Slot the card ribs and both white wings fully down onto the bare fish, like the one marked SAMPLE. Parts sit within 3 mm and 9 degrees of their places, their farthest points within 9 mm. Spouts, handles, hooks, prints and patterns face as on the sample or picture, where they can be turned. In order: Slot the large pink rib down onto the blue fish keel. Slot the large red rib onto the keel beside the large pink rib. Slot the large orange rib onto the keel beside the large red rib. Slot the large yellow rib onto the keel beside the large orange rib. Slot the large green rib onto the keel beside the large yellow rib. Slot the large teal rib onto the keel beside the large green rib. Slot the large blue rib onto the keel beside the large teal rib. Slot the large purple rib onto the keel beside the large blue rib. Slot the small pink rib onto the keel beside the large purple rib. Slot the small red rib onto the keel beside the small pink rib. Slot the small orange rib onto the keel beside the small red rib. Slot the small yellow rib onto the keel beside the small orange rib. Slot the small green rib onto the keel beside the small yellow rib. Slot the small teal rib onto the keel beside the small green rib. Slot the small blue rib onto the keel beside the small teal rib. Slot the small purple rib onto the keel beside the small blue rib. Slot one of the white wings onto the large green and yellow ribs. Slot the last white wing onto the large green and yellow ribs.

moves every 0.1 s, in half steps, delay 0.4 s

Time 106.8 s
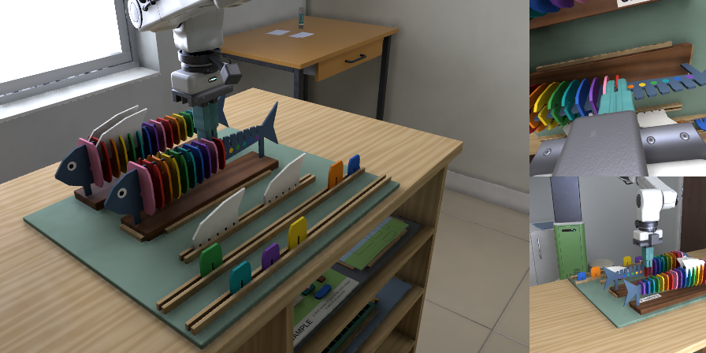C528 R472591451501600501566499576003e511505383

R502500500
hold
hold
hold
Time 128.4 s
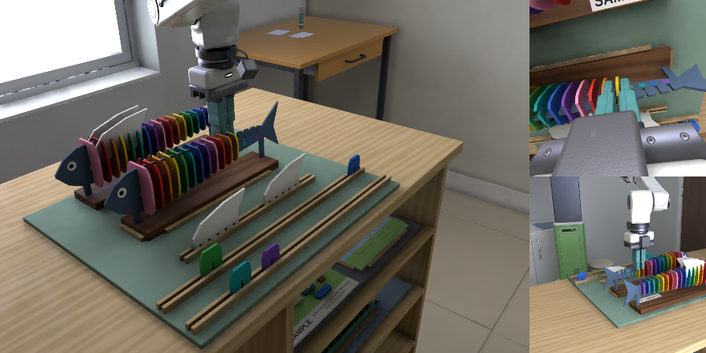C528 R478591458501600500566499575010e510503388

R499498492500536500500e497490494
R500498482500538500500e498492484
R502500466500538500500
R503500452500538500500
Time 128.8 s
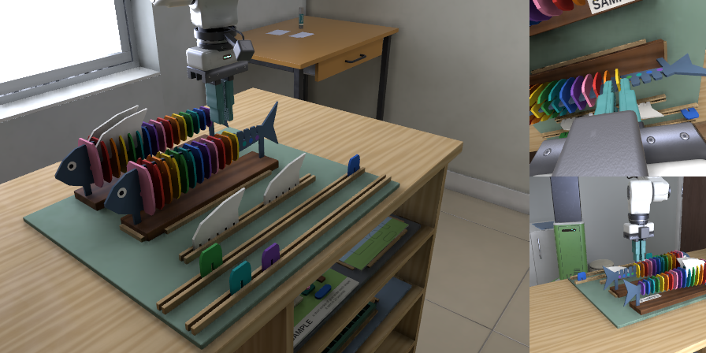C528 R478583458501600500573499568010e508499386

R503500438502538500500
R504498430502538500500
R502500422500538500500e510488431
R503500418498538500500e512484431
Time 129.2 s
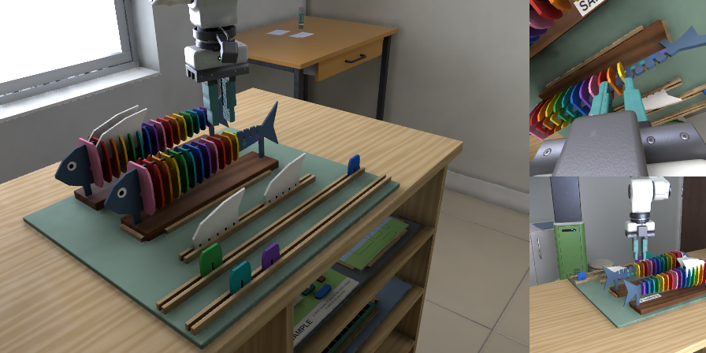C528 R478583454501600500589499545020e508497382

R503498416500536500500e516486427
R505500414500536500500
R503500414500538500500
R503500416500538500500
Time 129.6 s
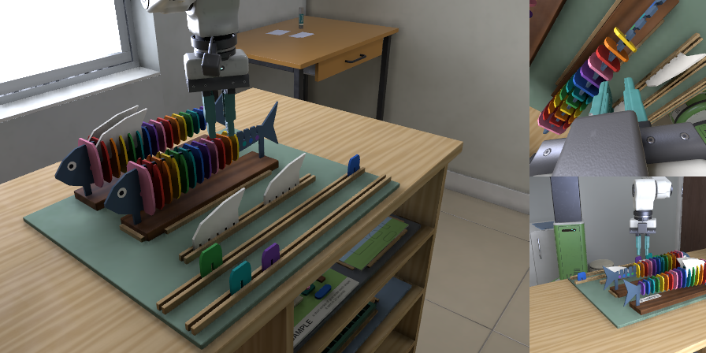C528 R479583439500600500598499518020e509496368

R503502416500538500500
R503508418498538500500e526484442
R503522420498538500500
R502536426500538500500
